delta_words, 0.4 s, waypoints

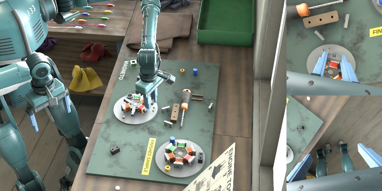R -342 1044 1070, 0 100 0, -76 0 -65, 110. L -32 1216 1309, 1 100 0, -58 1 -81, 31. Base. Camera 1301, -3 67 74, 100 5 0

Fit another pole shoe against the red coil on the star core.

R right 0 L left 24 down 11 away 6 cw 5 close 31
